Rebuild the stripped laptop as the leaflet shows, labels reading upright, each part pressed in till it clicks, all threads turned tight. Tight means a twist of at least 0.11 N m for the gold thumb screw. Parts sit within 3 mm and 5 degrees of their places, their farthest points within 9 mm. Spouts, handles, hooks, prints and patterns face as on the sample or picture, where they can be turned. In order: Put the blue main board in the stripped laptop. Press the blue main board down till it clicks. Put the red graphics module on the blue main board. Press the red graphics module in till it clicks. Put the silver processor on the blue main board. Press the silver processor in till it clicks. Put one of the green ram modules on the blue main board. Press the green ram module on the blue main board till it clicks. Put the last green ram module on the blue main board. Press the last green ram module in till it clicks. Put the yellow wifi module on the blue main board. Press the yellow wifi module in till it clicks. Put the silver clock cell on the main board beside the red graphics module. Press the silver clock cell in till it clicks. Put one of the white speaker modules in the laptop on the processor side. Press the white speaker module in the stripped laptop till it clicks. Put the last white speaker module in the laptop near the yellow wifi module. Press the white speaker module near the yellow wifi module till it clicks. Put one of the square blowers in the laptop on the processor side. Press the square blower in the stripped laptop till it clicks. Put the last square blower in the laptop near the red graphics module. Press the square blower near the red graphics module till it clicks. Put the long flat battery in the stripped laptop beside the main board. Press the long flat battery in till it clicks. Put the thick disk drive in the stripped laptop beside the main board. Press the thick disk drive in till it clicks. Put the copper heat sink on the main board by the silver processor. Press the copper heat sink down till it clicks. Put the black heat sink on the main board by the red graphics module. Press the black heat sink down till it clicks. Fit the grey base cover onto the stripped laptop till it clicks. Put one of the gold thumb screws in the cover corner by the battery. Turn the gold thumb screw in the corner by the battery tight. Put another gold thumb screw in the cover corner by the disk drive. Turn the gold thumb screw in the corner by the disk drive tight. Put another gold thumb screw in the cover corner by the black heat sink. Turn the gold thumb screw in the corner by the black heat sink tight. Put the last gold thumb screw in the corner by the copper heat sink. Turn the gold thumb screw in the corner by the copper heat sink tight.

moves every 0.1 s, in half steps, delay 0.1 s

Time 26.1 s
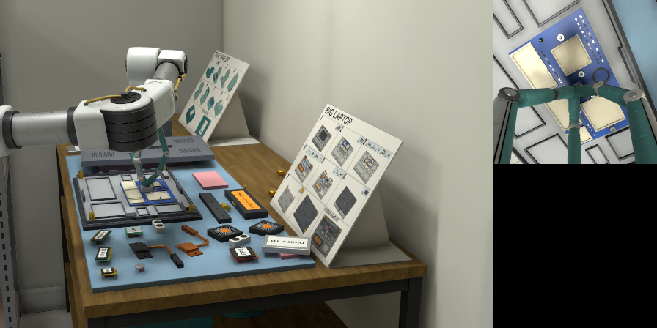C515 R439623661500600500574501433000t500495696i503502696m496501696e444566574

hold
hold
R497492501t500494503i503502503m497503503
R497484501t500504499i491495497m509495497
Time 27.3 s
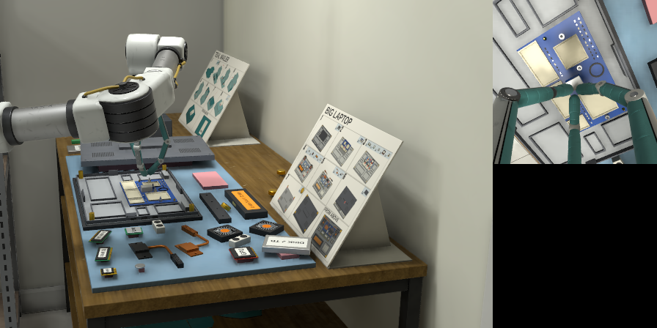C515 R440616661500600500574500433006t500491699i508504699m492504699e444561574

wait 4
R497500501
hold
hold
hold
Ri501501500m499501500
Rt500487504i511507504m489507504
Rt500460507i535521507m465521507
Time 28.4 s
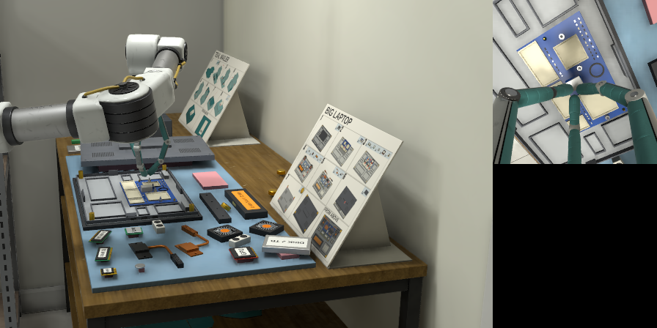C515 R439616661500600500574500433007t500490699i508505699m491505699e444561574

Rt500439505i554531504m446531504
Rt500439498i558533497m443533497
Rt500455493i542524493m459524493
Rt500476494
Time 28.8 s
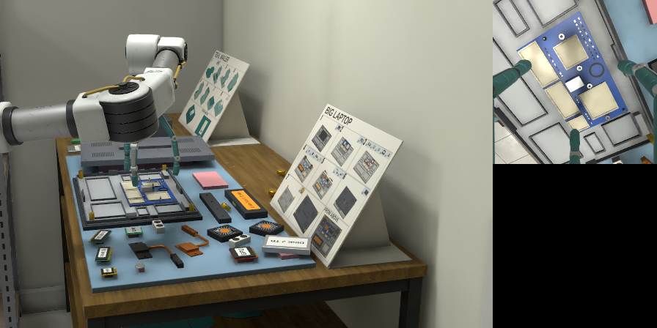C515 R439616661500600500574500433150t500419704i570541704m430540704e444561574

hold
hold
R503498493t500503500i498499500m502499500
R511498483t500509500i493496500m507496500
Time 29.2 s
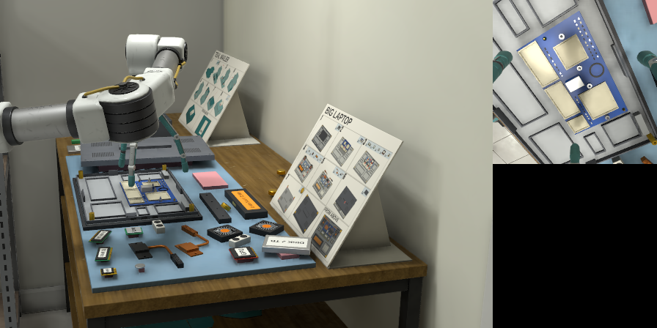C515 R440616661500600500574500433175t500404700i583548700m417548700e444561574

R522498466500502500500t500512500i490494500m510494500
R531498450500506500500t500511500i491495500m509495500
R542498433500512500500t500511500i491495500m509495500
R551498419502516501500t500511500i491495500m509495500
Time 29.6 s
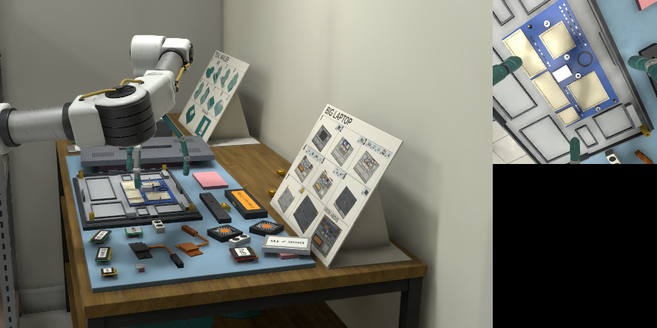C515 R444616654500600500572500431152t500418700i572542700m429541700e443562568

R559498409501520503500t500511500i491495500m509495500
R563500405501522503500t500511500i491495500m509495500
R564500403501522503500t500511500i491495500m509495500
R564498403502522501500t500511500i491495500m509494500e472510414
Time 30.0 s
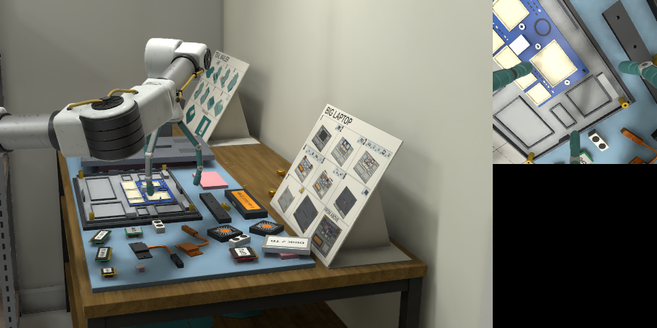C515 R455616637498600502563502423125t500433700i560535700m440535700e440564553

R562498402504522501500t500511500i491495500m509494500e469506419
R564498403502522501500t500511500i491494500m509494500e468504427
R564498403502524501500t500512500i491494500m510495500
R564498403502524501500t500512499i491494499m510495499
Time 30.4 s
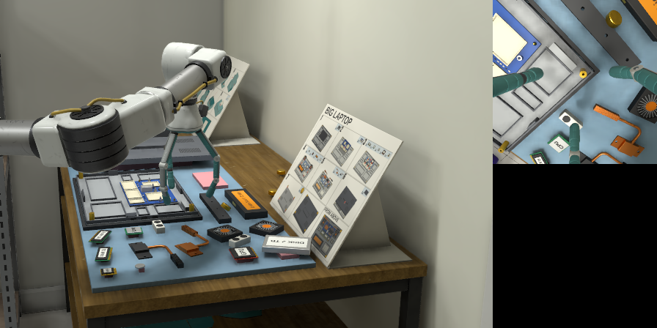C515 R467616619497600504552505415097t500448700i549528700m452527700e435566539

R562498402502522501500t500512488i490494499m510494498
R563498400502522501500t500512477i490494491m510494488
R562498402502522501500t500506484i489494481m510494479
R562498402502522501500t500504487i495497487m504498487
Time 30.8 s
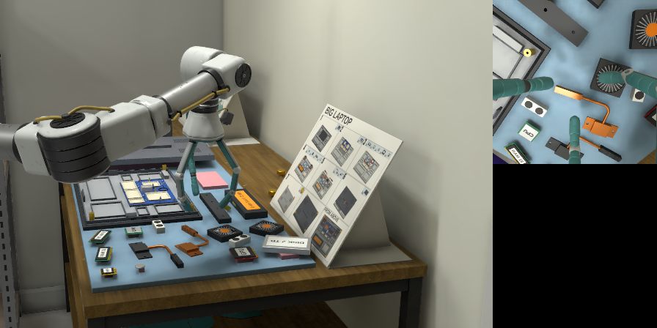C515 R480616599497600507537507407059t500466680i532518690m469518687e428567527

R564498403502520501500t500502492i497499487m503498487
R564500403503516499500t500502500i499500500m502499500
R560502408501512498500t500507498i490494496m510494495
R552506417t500501499i499499498m501500499
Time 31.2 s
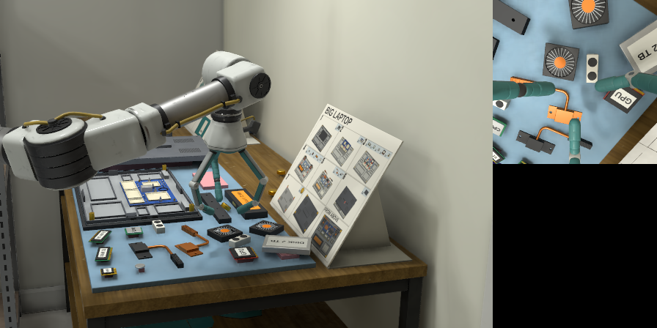C515 R491617583497600509527509404054t500468676i530517681m472516679e426568523

R541518434t500507494i491495495m508496495
R529530453t500511494i486492494m513493494
R517532474t500514492i482490491m517490491
R506526491t500493501i508505500m492504500e499506497
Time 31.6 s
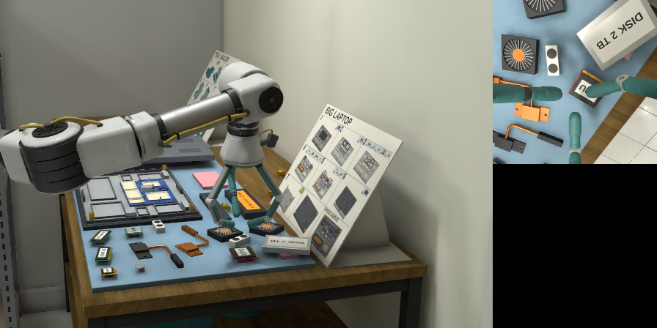C515 R498621571497600509526509404024t500480668i515509675m485509672e424569521

R498516499t500491501i511507495m489506497
Rt500487505i515509500m485509502
hold
hold
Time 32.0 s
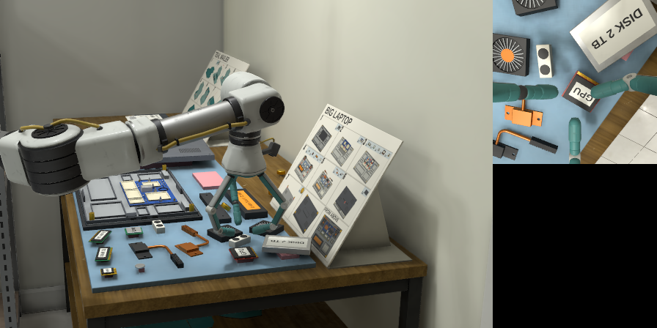C515 R499624570498600508526509404046t500470670i525515671m475515670e424570520

hold
Ri501500500
hold
hold
R497496501
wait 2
R496506505
R496518505500502500500
R496530505
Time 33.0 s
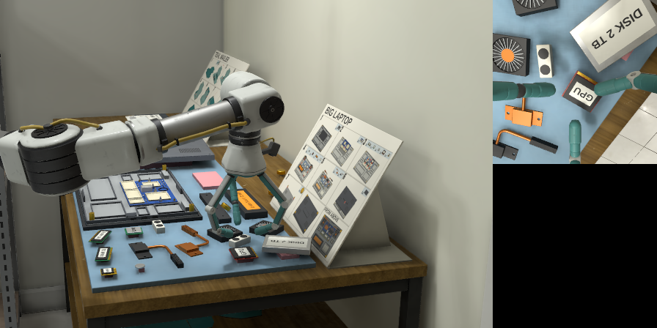C515 R499624571498600508526509404051t500468672i528516672m473516672e424570520

R496534505502502501500
R494532504
R495524502
R497514501
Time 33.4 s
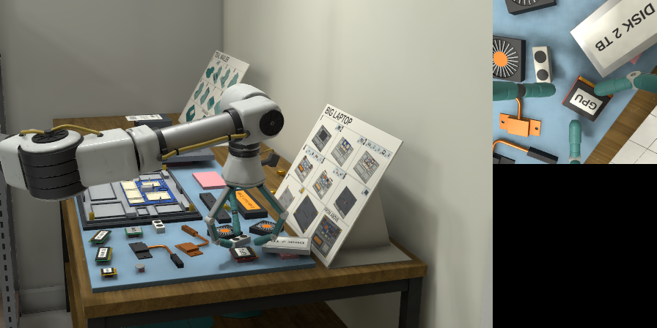C515 R498631571497600509525509404051t500468672i528516672m473516672e424572520

R497506501
R496502500
R494498500
R490498498
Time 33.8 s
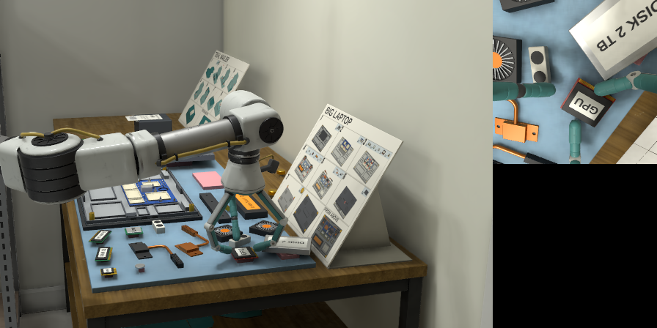C515 R498633571498600509525510404051t500468672i528516672m473516672e423573519

R486496499
R486496499
R487496499
R491500501
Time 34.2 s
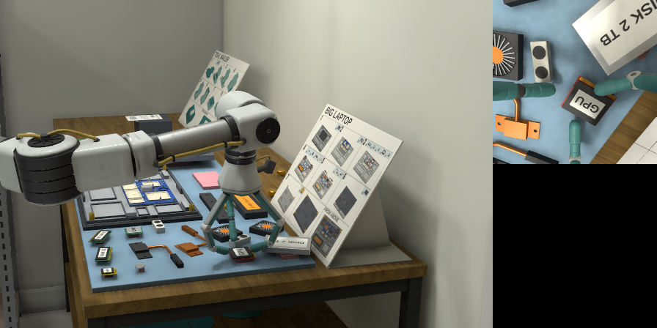C515 R496633571498600509525510404051t500468672i528516672m473516672e422573518

R496502500
R497504501
hold
R497502501
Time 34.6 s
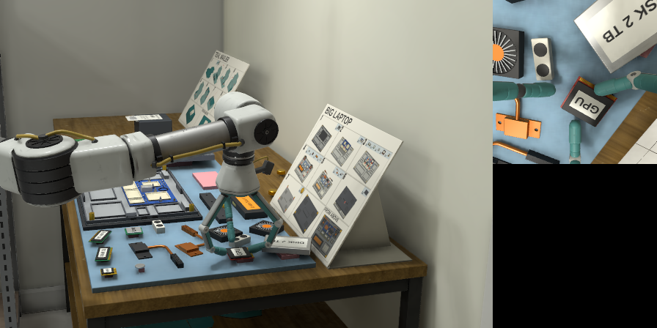C515 R496634571498600509525510404051t500468672i528516672m473516672e422573517

Rt500503496i498499496m502499496
Rt500505496i496498496m504497496
Ri496498497
Rt500499500i499500500m501500500
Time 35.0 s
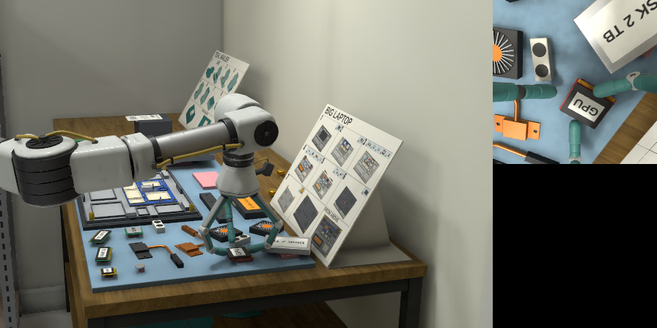C515 R496634571498600509525510404046t500471668i526515668m475515669e422574517

Rt500500499i497498499m503499499
hold
Rt500504498i495497497m505498497
Rt500503499i495498498m505498497
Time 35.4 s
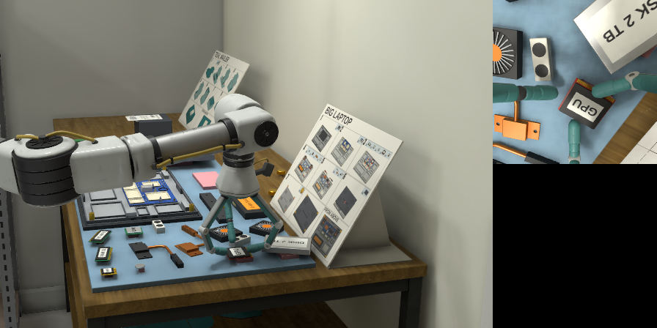C515 R496634571497600509525510404044t500472667i526513668m475514668e422574517

hold
hold
R497488501
R497480503
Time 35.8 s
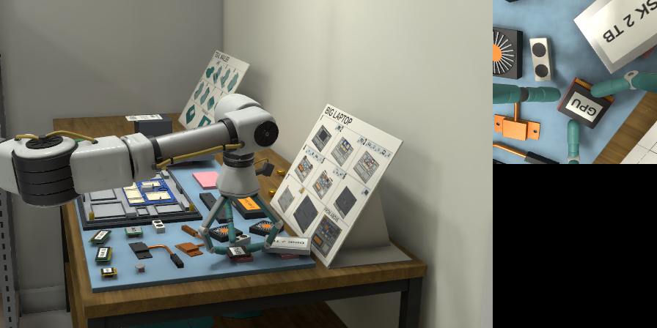C515 R496634571498600509525510404042t500475666i526512668m475513667e422574517

R493466506
R488458515
R481458527500508500500
R474466539500520500500
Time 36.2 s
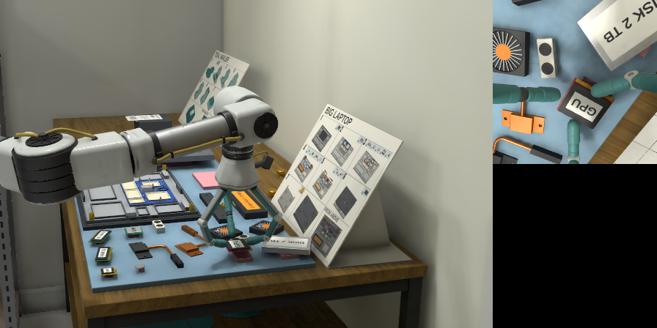C515 R495630572498600509525510404042t500475666i526512668m475513667e422572518

R468480550499542502500
R462488558500562500500
R457492567500578500500e503496503
R451494571500588500500e501494503
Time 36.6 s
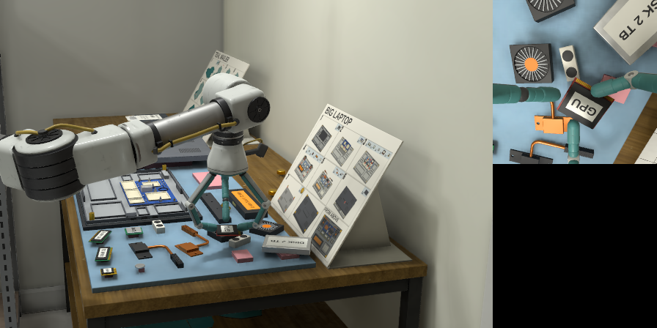C515 R490626580499600509503509400042t500475666i526512668m475513667e422571518

R449496575500594500500
R448498576500596500500
R448500578500596500500
R448498578502594501500
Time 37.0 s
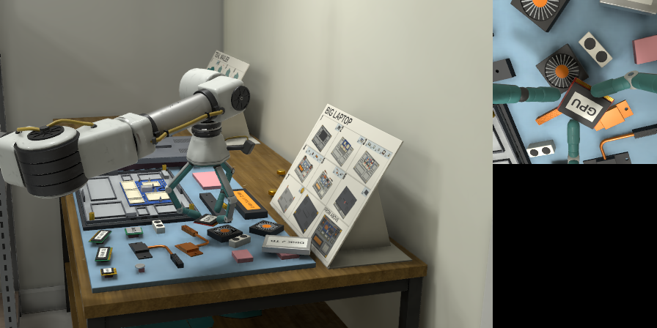C515 R482625593505600508449509415042t500475666i526512668m475513667e423570519

R448496578502594501500
R450496579502596501500e530490544
R449496581499596502500
R450496579499596502500
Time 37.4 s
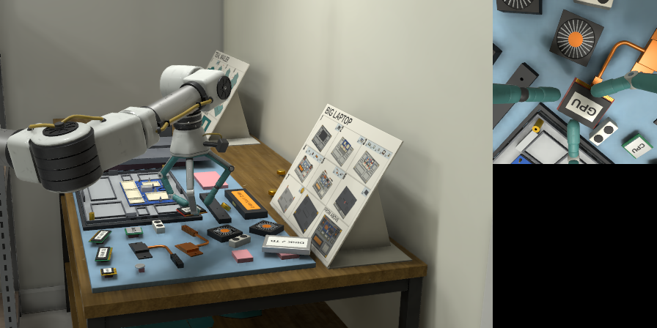C515 R473626609509600504407510465042t500475666i526512668m475513667e430568528

R450496579500596500500
R450498579500596500500
R450498579500596500500
R450498577500596500500
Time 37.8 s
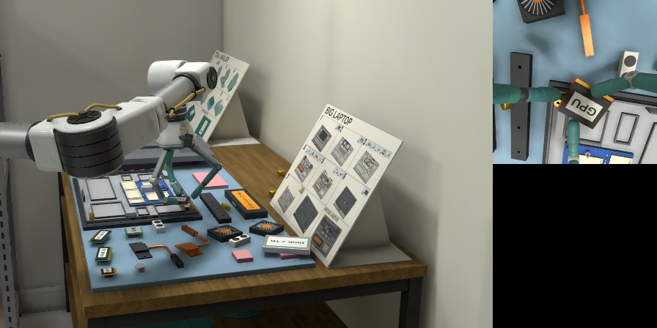C515 R465625621509600498402509516042t500475666i526512668m475513667e435567538

R454496574500596500500e526492570
R455496570500594500500e522492569
R460498564500592500500e517492565
R465498557500586500500
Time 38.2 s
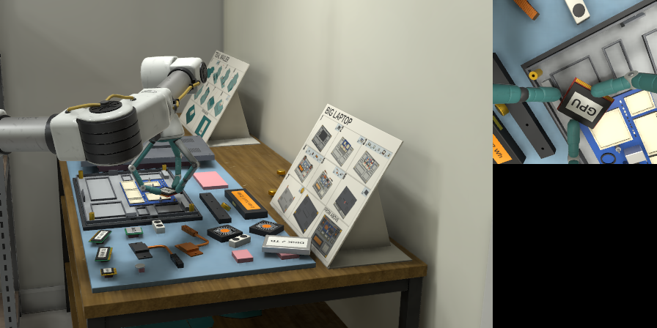C515 R457625634507600493428509569042t500475666i526512668m475513667e440565552

R471498547500570500500
R475500537502550501500e507490533
R480502529503528499500e503484520
R486500520501514498500e500480515
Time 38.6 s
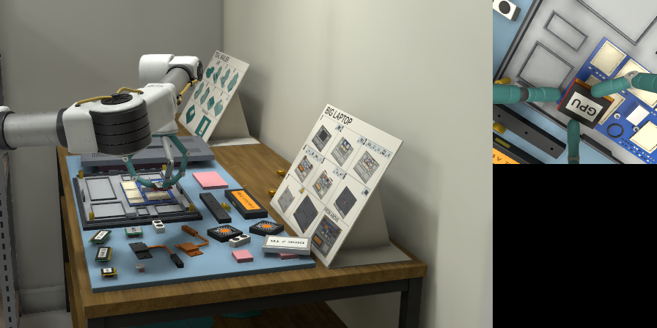C515 R451626643503600491466510593042t500475666i526512668m475513667e442564562

R490500513500504500500
hold
R497500501
hold
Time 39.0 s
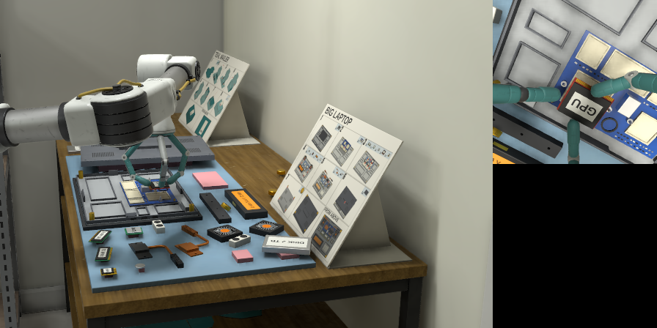C515 R450626646503600491471509595042t500475666i526512668m475513667e443561564

hold
hold
hold
R497506503501500498500
R494514504
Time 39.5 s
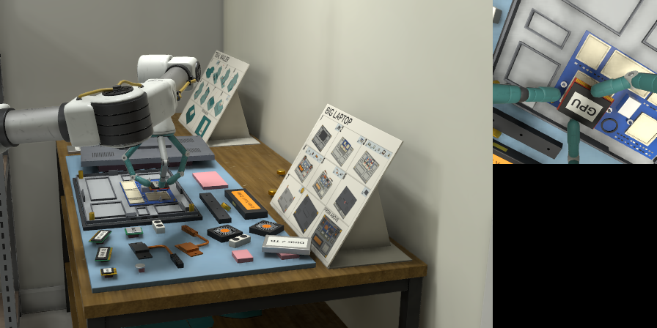C515 R450626646503600491471509595042t500475666i526512668m475513667e443562564

R494522504
R497522503499502497500
R497520503
R497514503
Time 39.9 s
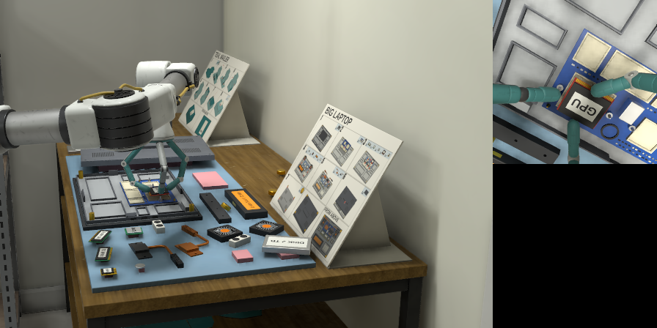C515 R449630646504600491472510595042t500475666i526512668m475513667e443563564

R497510501
hold
R497504501
hold
R497500501t500498502i496500500m503500500
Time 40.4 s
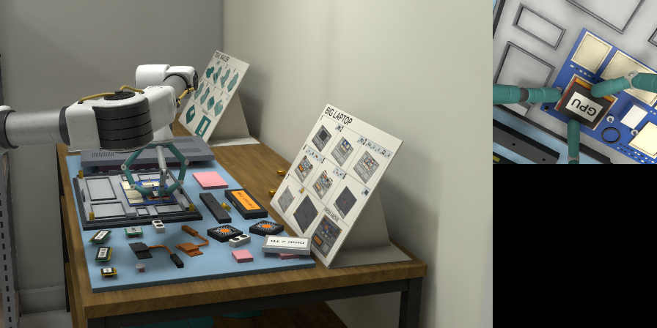C515 R449632646504599491472510596042t500476665i526512668m475513667e443564564

R497498501t500495504i499502502m500502502
R497494501t500493505i501503503m498503503
R497490501t500494502i501502499m499502499
R497488501t500494506i503502504m497502504
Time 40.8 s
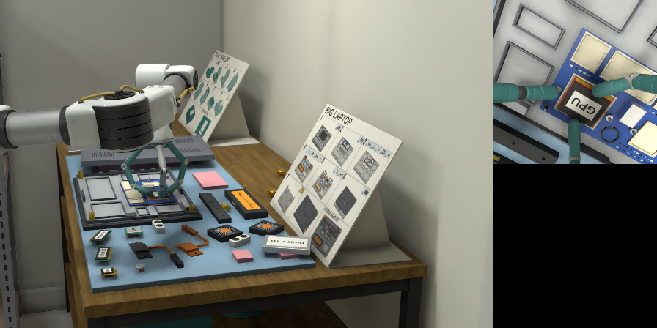C515 R449632646504599491472510596047t500470669i526515670m474515670e443564565

R497484501t500498505
R497486501t500499504
R497488501
hold
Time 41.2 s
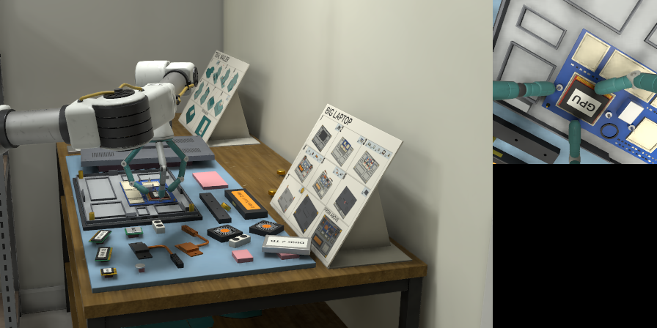C515 R449630646504600491472510596053t500467674i529516673m471516673e443563564

hold
hold
Rt500503494i497499494m503498494
R497496501t500508494i492496494m508496494
R497498501t500511495i490494495m510494495
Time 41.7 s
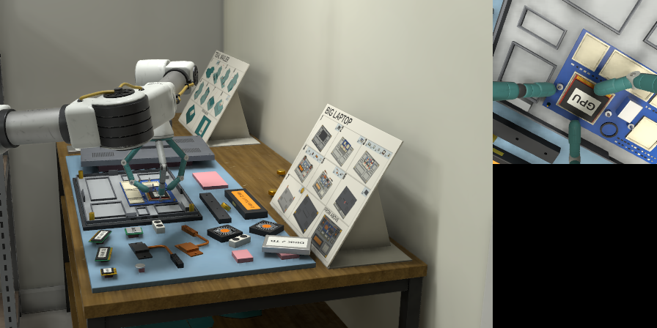C515 R449629646504600491472510596048t500470670i526515670m473515670e443563564

R497502501502500501500t500510499i492495499m509495499
R496506505511500504500t500511500i490494500m510494500
R493506508519500507500t500502499i498499499m502499499
R491504512517500507500t500507496i492495496m508496496
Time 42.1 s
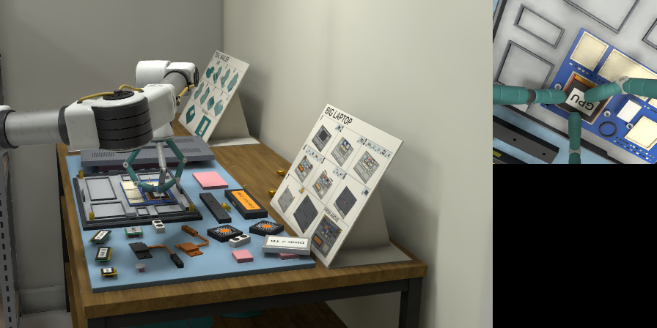C515 R449630647503600495472506596020t500484668i514508668m486508667e443564563

R490500515t500504500i497498500m503498500
R492498514t500503501
Rt500500501i499500501m501499501
Rt500507496i490495495m509495495
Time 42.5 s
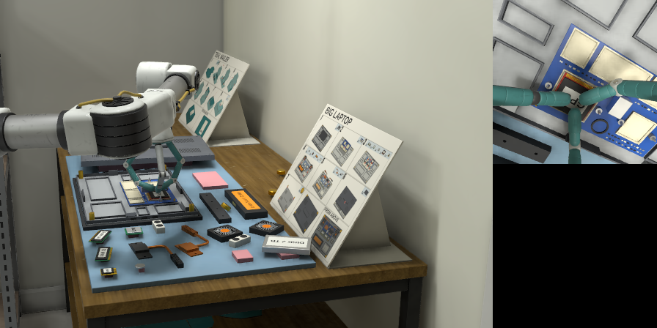C515 R448630650500600500472500596013t500487667i511506667m489506667e443566561

R497500501t500502499i497498499m503499499
R497502501t500507497i493496497m507496497
R497504501t500497503i504503503m496503503
R497504501
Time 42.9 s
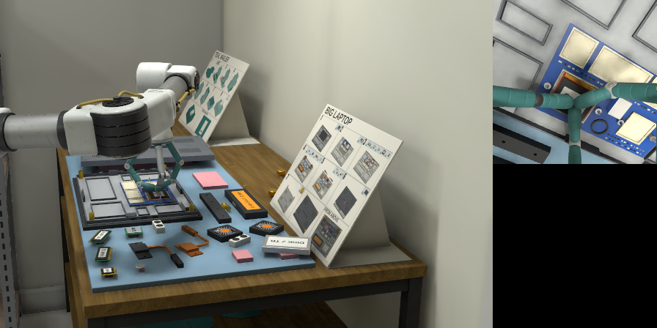C515 R448631650500600500472500596000t500493664i506503665m494503665e443566561

R497508501
R497514501
R498520499
R497526501t500499501
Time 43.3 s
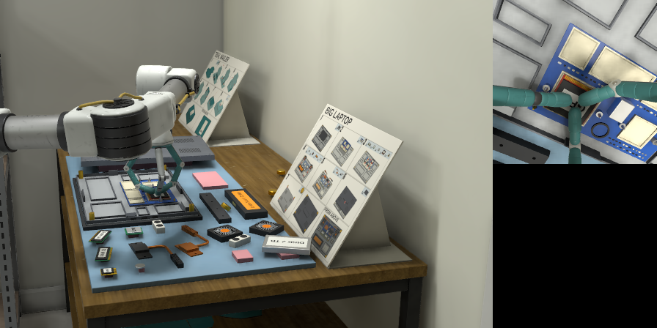C515 R448632650501600500472500596009t500490666i509506667m490506667e443567561

R497534501m500500501
R497534501t500498503i501499502
R499530502t500498503i501499502m500500502
R497516501i501500502
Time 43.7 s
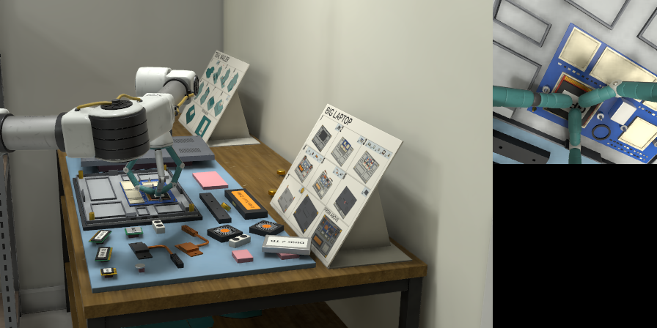C515 R448633650501600501472499596009t500490664i509506665m490506665e443568561

R497502501t500497503i502500502m498501502
R497498501i503501502
Rt500496503i503501502
Rt500496503i503501502m497502502
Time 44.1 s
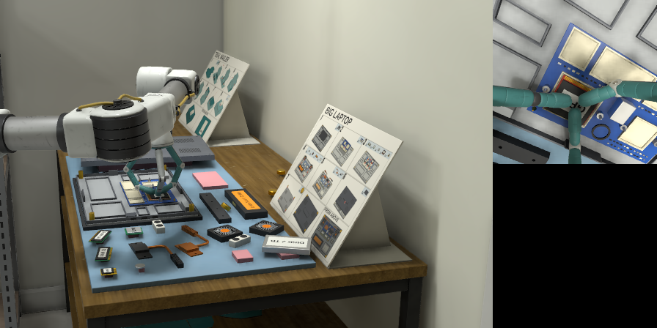C515 R448633650500600500472500596010t500489665i510506666m490506666e443568561

Rt500496503i502501502
Rt500495504i502501502m497502502
R498500499t500492504i505503502m495503502
R498492499t500485504i511506502m490506502
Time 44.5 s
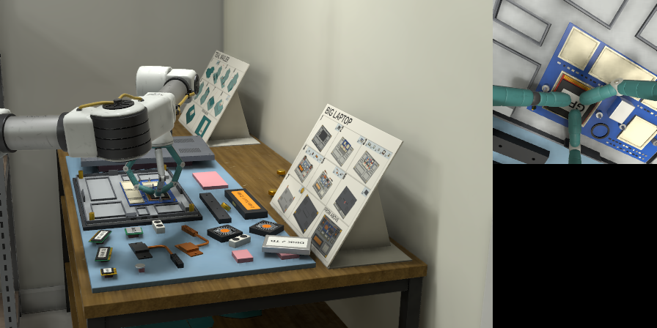C515 R447633650501600500472500596014t500488666i512506667m488507667e443567561

R499484497500498500500t500478503i516510501m485509501
R496470488500490500500t500480501i510506499m490506499
R496462473500478500500t500493499i503502499m497501499
R494466448500458500500t500501499i498499499m502499499
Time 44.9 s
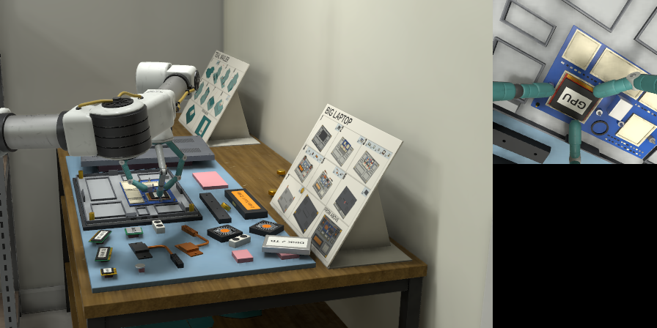C515 R447629648500600500468500595050t500467669i526515668m474515668e442566560

R492476428500440500500t500504499e480494430
R490486410500424500500t500504499
R490492399500414500500t500504499m501499500
R492498396499408502500
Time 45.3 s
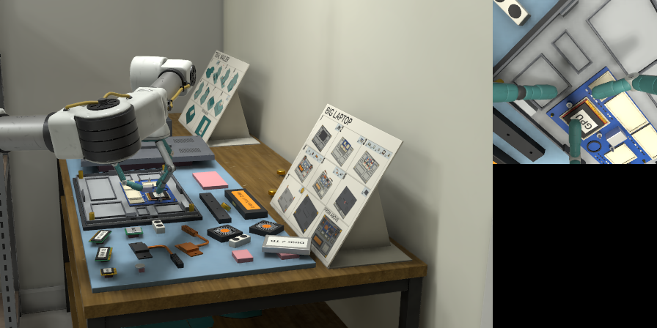C515 R446625635501600501435500576044t500472668i524514667m476514668e439565549

R492500396497408501500
R491498398498408499500
R489498401498408499500
R491498408498412499500
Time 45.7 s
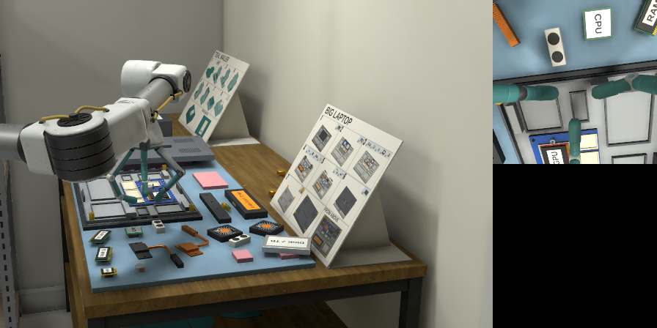C515 R445626616500600501404500528042t500473667i524514667m477513668e431568531

R493498420500418500500e447506428
R494498433500434500500
R493498446500454500500
R496498462497474501500
